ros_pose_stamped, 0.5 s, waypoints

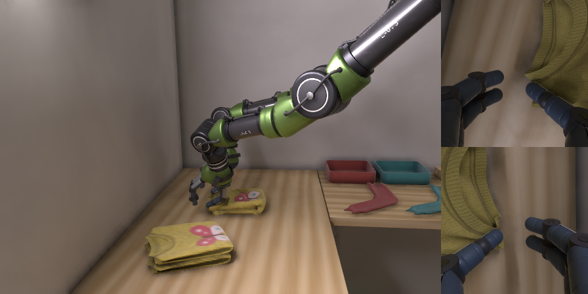R 720 -186 42, 46 33 -83, 84 13 52, 25, tips 0 -22 145, 12 20 147, -12 20 147. L 692 -57 41, 50 -23 -84, -85 -32 -42, 25, tips 0 21 145, 12 -20 146, -12 -20 146. Base. Camera 283 991 467, 31 -92 -23, -95 -31 -3
right_pose: {position: {x: 0.7201, y: -0.1859, z: 0.0418}, orientation: {x: 0.595, y: 0.748, z: 0.284, w: 0.080}}
right_gripper: {position: 0.0246}
right_thumb: {thumb_x: 0.0000, thumb_y: -0.0217, thumb_z: 0.1453}
right_index: {index_x: 0.0115, index_y: 0.0201, index_z: 0.1466}
right_middle: {middle_x: -0.0115, middle_y: 0.0199, middle_z: 0.1467}
left_pose: {position: {x: 0.6924, y: -0.0568, z: 0.0405}, orientation: {x: -0.763, y: 0.579, z: -0.279, w: 0.064}}
left_gripper: {position: 0.0247}
left_thumb: {thumb_x: 0.0000, thumb_y: 0.0214, thumb_z: 0.1454}
left_index: {index_x: 0.0115, index_y: -0.0203, index_z: 0.1462}
left_middle: {middle_x: -0.0115, middle_y: -0.0203, middle_z: 0.1463}
base: {forward: 0.0000, left: 0.0000, turn_left: 0.000}

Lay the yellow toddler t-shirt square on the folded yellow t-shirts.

right_pose: {position: {x: 0.7358, y: -0.1856, z: 0.0625}, orientation: {x: 0.586, y: 0.744, z: 0.303, w: 0.100}}
right_gripper: {position: 0.0239}
right_thumb: {thumb_x: 0.0000, thumb_y: -0.0214, thumb_z: 0.1453}
right_index: {index_x: 0.0115, index_y: 0.0198, index_z: 0.1465}
right_middle: {middle_x: -0.0115, middle_y: 0.0199, middle_z: 0.1471}
left_pose: {position: {x: 0.7061, y: -0.0503, z: 0.0626}, orientation: {x: -0.751, y: 0.580, z: -0.301, w: 0.096}}
left_gripper: {position: 0.0251}
left_thumb: {thumb_x: 0.0000, thumb_y: 0.0214, thumb_z: 0.1452}
left_index: {index_x: 0.0115, index_y: -0.0206, index_z: 0.1462}
left_middle: {middle_x: -0.0115, middle_y: -0.0207, middle_z: 0.1464}
base: {forward: 0.0002, left: 0.0001, turn_left: 0.000}
